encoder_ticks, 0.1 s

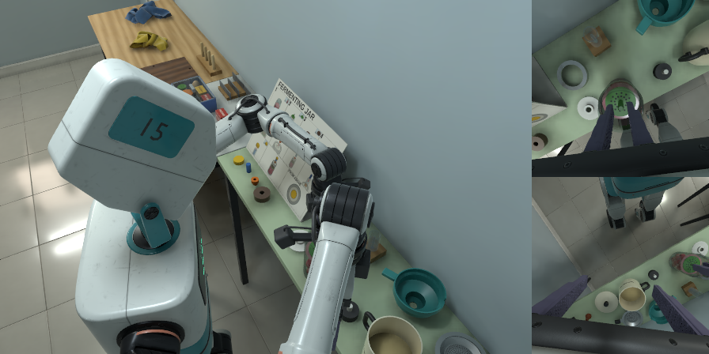R joints 138 39 -99 96 -50 108 -98, 375 -185 358, 0 0 -100, 38 92 0, 128. L joints 102 30 -89 98 102 -96 65, 448 107 161, 0 0 -100, -7 -100 0, 26. Torso joints 360. Base. Camera 224 -529 1035, 9 71 -70, 98 -17 -4
3622,2493,926,3135,1477,3275,937,128,3214,2388,1038,3165,3205,961,2790,26,360,0,0,2048

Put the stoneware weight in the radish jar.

3622,2492,926,3135,1477,3275,938,128,3243,2390,1064,3149,3234,921,2764,26,360,0,0,2048
